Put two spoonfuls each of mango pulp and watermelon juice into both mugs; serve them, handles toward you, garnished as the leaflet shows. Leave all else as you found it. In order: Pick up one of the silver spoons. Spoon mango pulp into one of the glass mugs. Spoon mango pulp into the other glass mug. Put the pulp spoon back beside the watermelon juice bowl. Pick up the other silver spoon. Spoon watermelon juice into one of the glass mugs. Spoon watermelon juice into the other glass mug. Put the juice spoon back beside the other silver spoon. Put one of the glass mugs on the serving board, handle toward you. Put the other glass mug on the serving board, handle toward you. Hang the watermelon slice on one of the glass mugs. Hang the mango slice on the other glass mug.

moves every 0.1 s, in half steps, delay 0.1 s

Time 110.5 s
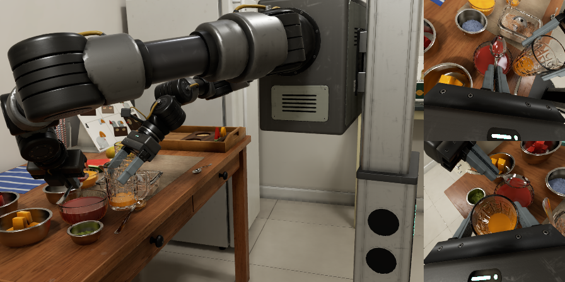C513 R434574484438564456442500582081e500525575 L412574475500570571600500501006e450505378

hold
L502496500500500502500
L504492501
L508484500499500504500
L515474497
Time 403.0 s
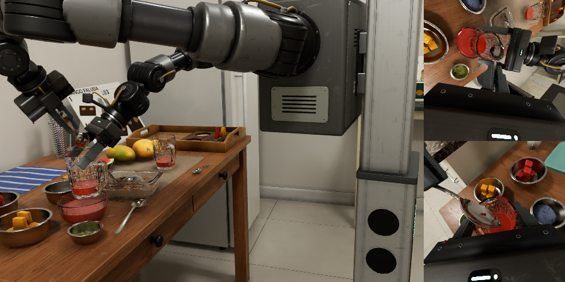C513 R411564485437564456442500582081e493498560 L416540476532581549571446545006e440479398

hold
hold
hold
hold
hold
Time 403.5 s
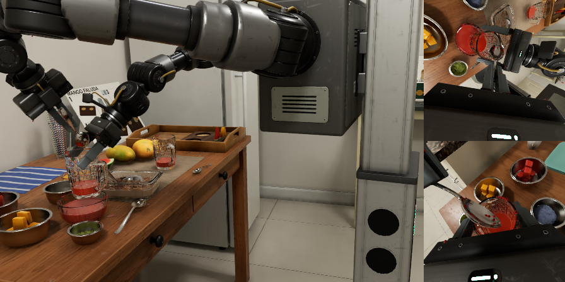C513 R411564484437564456442500582081e493498560 L415539476533582547569445547006e439478400

hold
hold
hold
hold
hold
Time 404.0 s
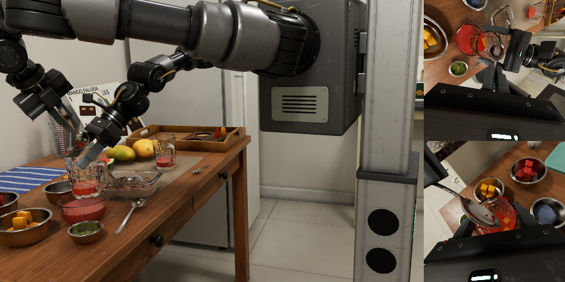C513 R411564485437564456442500582081e493498560 L415539476533582547569445547006e439478400

R529498501
R555498501
R584498501498498500500
R592496501e509482547 L502500500501502502500
R586498502 L500518500507510516500
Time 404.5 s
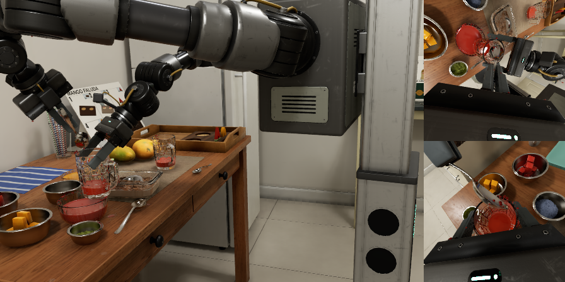C513 R419564485437564456442500582081e494497566 L415540476533582547569445547006e439478400

R568498499 L499540498515520532500
R539500499 L497558493522528546500
L496566493526532555500
L493570496528532558500
R502498500 L492574498528532558500
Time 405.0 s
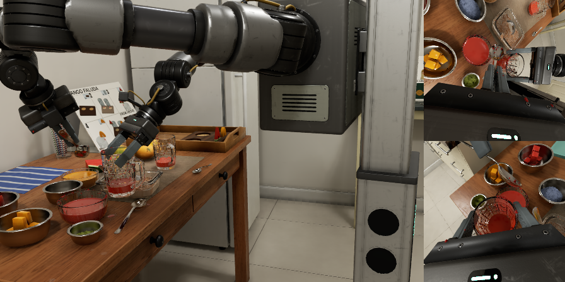C513 R433564485438564455442500581081e495495572 L415550475518583553589463527006e442485390

L492584500525530553500
L491596502521526544500
L491598504512516527500
L492590506e495536511
L496572509
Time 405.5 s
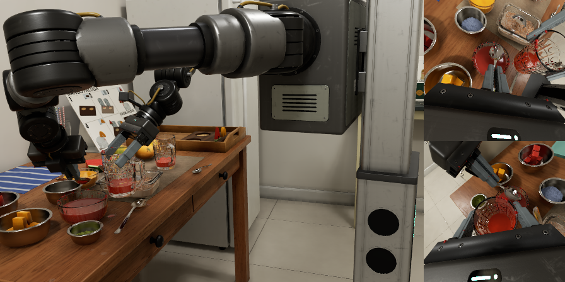C513 R433564485438564455442500581081e495495572 L412571476501576565600498501006e447499381

L500554508498500501500
L501538506
L501530506498500501500
L501524506
L503520507498500500500
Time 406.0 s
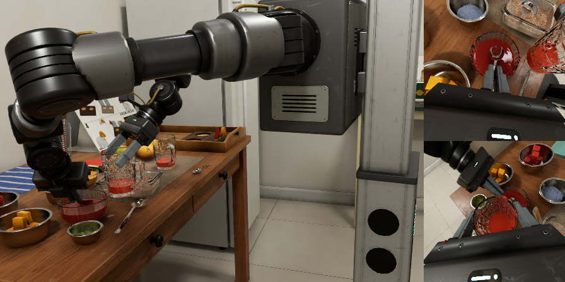C513 R433564485438564455442500581081e495495572 L412585477500577564600500501006e444504386

L501512504
hold
R502498500
L502496500508500500500
L503478497545500500500
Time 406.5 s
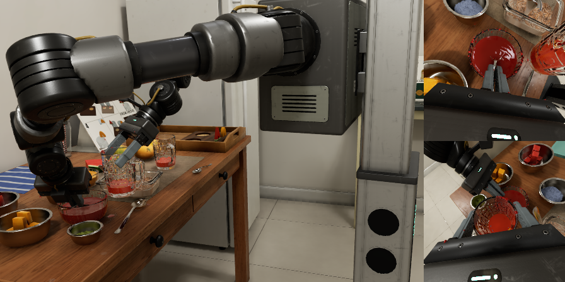C513 R433564485438564455442500581081e495495572 L412588478500577564600500501006e444505387

L501452488580498500500
L501420480567498501500
L504396484
L509390498504502501500
L513400499494502501500
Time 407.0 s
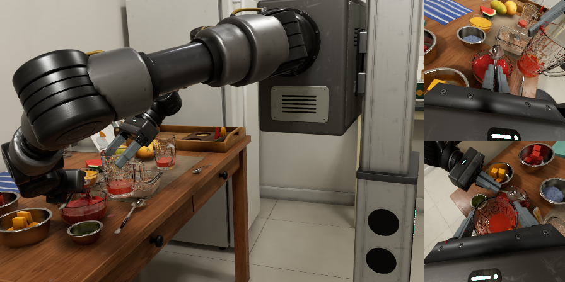C513 R433564484438564455442500581081e495495572 L412574476499546589600500501006e453510374

L514410491494500501500
L514422483496500499500
L512436482
L511452488
L507472496
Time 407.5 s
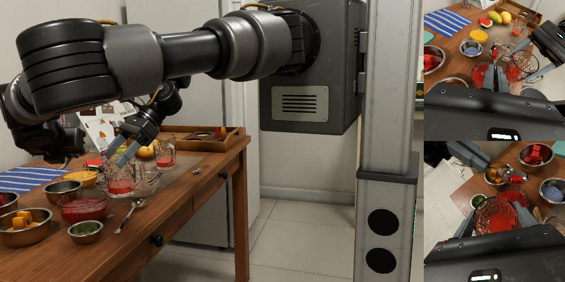C513 R433564485438564455442500581081e495495572 L415553473499550587600500501006e458501367

L504488499
hold
hold
hold
hold
